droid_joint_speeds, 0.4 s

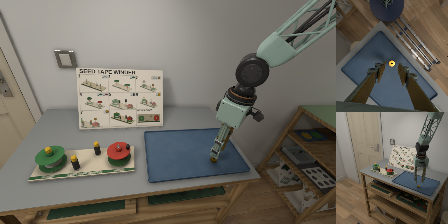R joints 38 35 115 0 29 12, 571 -419 90, 0 0 -100, 76 64 0, 50. Torso joints 143. Base. Camera 908 -19 560, -20 -80 -56, -98 17 10

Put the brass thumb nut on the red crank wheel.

[0.00, 0.02, 0.00, 0.00, -0.02, 0.00, 0.72, 0.000, 0.000, 0.000, 0.000]
